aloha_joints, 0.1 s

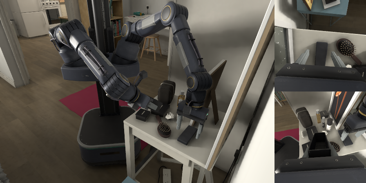R joints -27 87 -1 38 32 73 71, 499 235 755, -43 59 -68, 81 58 0, 44. L joints 21 60 -3 62 -14 48 121, 593 383 673, 7 -7 -99, -71 -70 0, 76. Torso joints 419. Camera 1126 122 1190, -86 8 -50, 10 99 -1
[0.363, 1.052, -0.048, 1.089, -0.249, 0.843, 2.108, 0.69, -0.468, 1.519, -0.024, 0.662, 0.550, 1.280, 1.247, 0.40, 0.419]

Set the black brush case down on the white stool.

[0.343, 1.016, -0.043, 1.035, -0.232, 0.926, 2.100, 0.73, -0.468, 1.518, -0.024, 0.662, 0.550, 1.280, 1.247, 0.32, 0.419]
